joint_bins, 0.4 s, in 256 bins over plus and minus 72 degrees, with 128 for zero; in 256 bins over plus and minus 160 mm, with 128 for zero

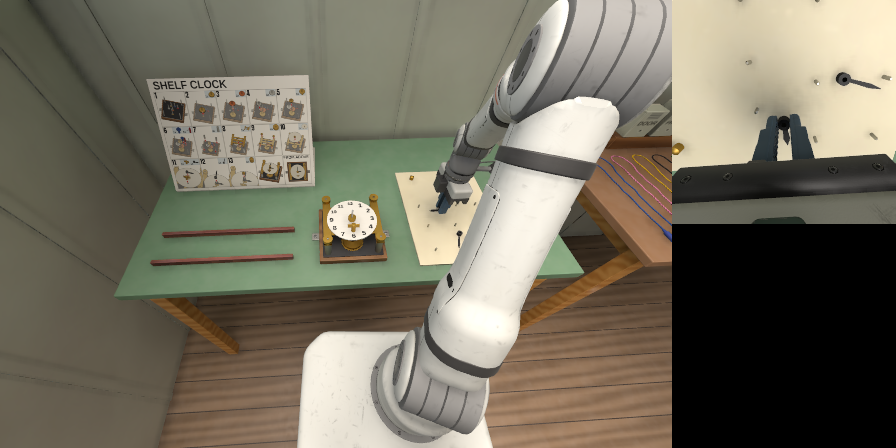R joints 19 25 115 0 40 66, 506 -152 39, 1 0 -100, -100 -8 -1, 13. Torso joints 410. Camera -2 150 625, 60 0 -80, 0 -100 0

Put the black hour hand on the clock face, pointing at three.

113 114 136 128 133 118 0 128
